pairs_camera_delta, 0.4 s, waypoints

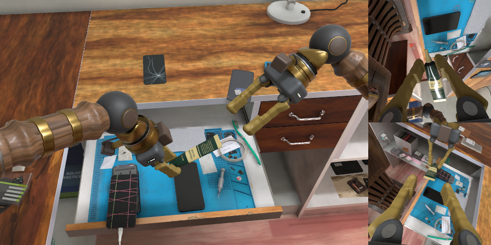R 118 -12 657, -74 64 20, -39 -65 65, 50. L -29 89 705, 40 50 77, -26 -74 62, 22. Camera 812, 0 -68 -73

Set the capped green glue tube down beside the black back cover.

R: position x=+12 y=-10 z=-3 rotation rx=-0.1 ry=-0.1 rz=-0.2 | L: position x=-59 y=-7 z=+102 rotation rx=+8.4 ry=+8.2 rz=+36.4 grip=-3
